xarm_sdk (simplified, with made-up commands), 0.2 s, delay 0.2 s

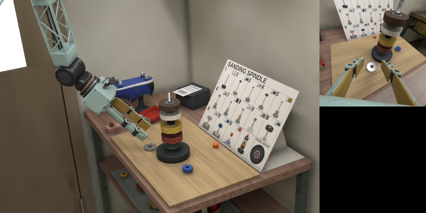R 765 386 95, 60 -37 -71, -52 -85 0, 70. Camera 225 -1036 858, 36 84 -41, 90 -43 -8
arm.set_servo_cartesian([765.0, 385.7, 94.8, 179.9, -45.1, -31.4])
arm.set_gripper_position(340)

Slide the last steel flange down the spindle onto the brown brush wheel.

arm.set_servo_cartesian([774.2, 379.8, 63.1, 179.9, -45.1, -31.4])
arm.set_gripper_position(315)
